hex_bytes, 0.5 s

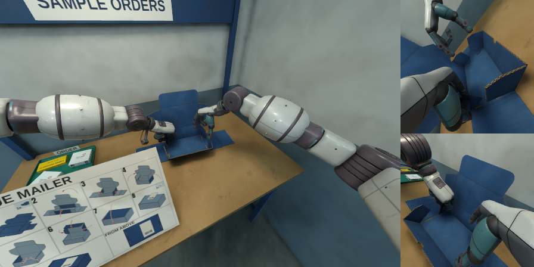R 9 444 555, -20 97 -11, -65 -5 76, 63, tips 22 2 153, 22 115 155, 9 54 93. L -191 519 566, -16 94 29, -86 1 -50, 0, tips 23 -46 132, 28 -65 136, 9 -56 78. Base. Head 3 40. Camera 566, 0 64 77, 100 0 0

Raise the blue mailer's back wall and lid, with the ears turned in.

6156D576E72FAD5AFD79C800800800800800800800800800800800800800800800FFF800800800800800800800800800800800800800800
